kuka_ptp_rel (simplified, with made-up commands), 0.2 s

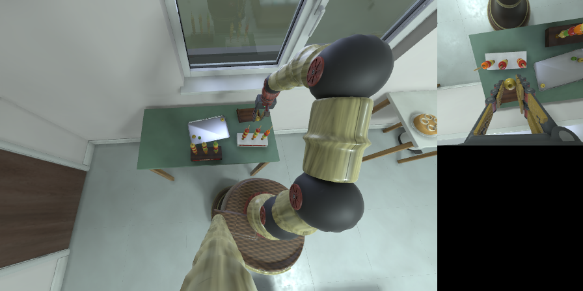R joints -6 12 38 95 1 34 -3, 549 62 288, 1 1 -100, -15 99 1, 28. Torso joints 378. Base. Camera 33 203 1083, 35 6 -93, 18 -98 0

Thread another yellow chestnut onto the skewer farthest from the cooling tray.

PTP_REL {A1 4.55, A2 -0.99, A3 0.05, A4 0.96, A5 0.06, A6 -0.01, A7 -4.60}
GRIP(23.8)
